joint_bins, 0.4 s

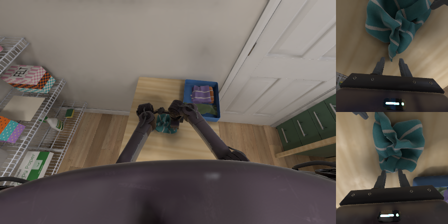R joints 14 2 -25 67 -35 -77 -23, 457 -59 811, 0 0 -100, 99 -14 0, 34. L joints 7 -9 -17 70 30 -77 -82, 456 93 804, -1 0 -100, -94 -34 1, 40. Torso joints 896. Base. Camera 121 -3 1589, 49 -2 -87, -4 -100 0

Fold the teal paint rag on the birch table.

132 129 121 117 134 138 127 78 130 129 131 115 102 138 151 92 128 128 128 128
